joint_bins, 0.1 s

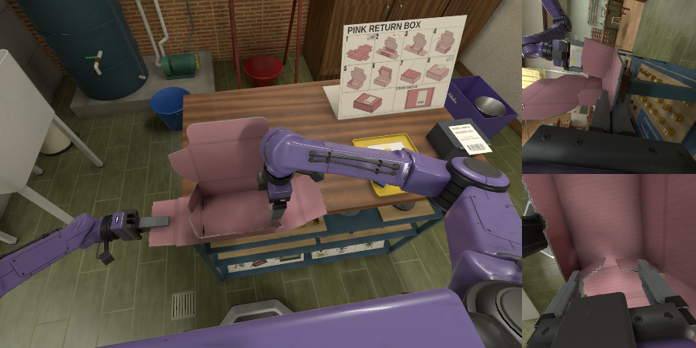R joints 62 40 102 116 -76 -109 18, 412 -84 898, 1 7 -100, 100 0 1, 89. L joints 41 61 95 77 18 -84 -18, 417 215 830, 0 -100 -9, 0 9 -100, 7. Torso joints 787. Base. Head -9 57. Camera 117 -9 1489, 54 -8 -84, -15 -99 0

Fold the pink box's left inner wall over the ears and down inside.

128 128 128 128 128 128 128 244 141 139 124 150 95 150 147 0 128 128 128 128 128 128
